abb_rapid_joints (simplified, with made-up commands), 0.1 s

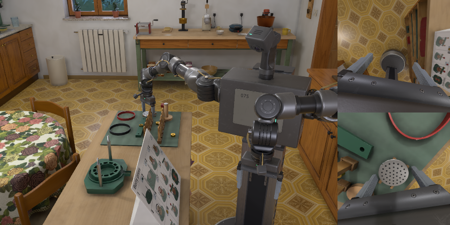R joints 75 127 -141 54 -37 40 55, -233 -793 30, 0 0 -100, -38 -93 0, 93. L joints 118 12 -106 90 -81 27 167, 538 108 260, 0 0 -100, 0 -100 0, 110. Torso joints 725. Base. Camera 1411 260 932, -80 -43 -42, -47 88 -2
T_ROB_R: MoveAbsJ [75.5,127.5,-140.9,53.7,-36.7,39.8,54.6], v10, fine, tool0;
T_ROB_R: g_MoveTo 93.4;
T_ROB_L: MoveAbsJ [117.6,12.4,-105.6,90.4,-80.6,26.9,166.6], v10, fine, tool0;
T_ROB_L: g_MoveTo 110.0;
Set_torso [724.9];
Set_base [0.0,0.0,0.0];

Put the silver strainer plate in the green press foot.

T_ROB_R: MoveAbsJ [75.7,127.5,-141.1,53.5,-36.6,40.0,54.5], v10, fine, tool0;
T_ROB_R: g_MoveTo 60.0;
Set_base [0.1,0.0,0.0];
